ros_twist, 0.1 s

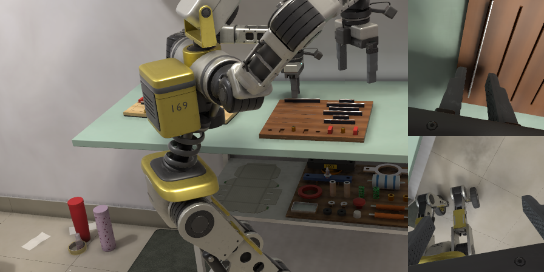R 330 -280 327, 0 0 -100, 0 -100 0, 110. L 477 316 55, 0 0 -100, -65 -76 0, 25. Base. Camera -445 -1434 811, 28 87 -41, 93 -35 -12

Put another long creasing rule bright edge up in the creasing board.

right_twist: {linear: {x: 0.000, y: 0.000, z: 0.000}, angular: {x: 0.00, y: 0.00, z: 0.00}}
right_gripper: {position: 0.110}
left_twist: {linear: {x: -0.005, y: 0.010, z: -0.042}, angular: {x: 0.00, y: 0.00, z: 0.00}}
left_gripper: {position: 0.025}
cmd_vel: {linear: {x: 0.000, y: 0.000}, angular: {z: 0.00}}
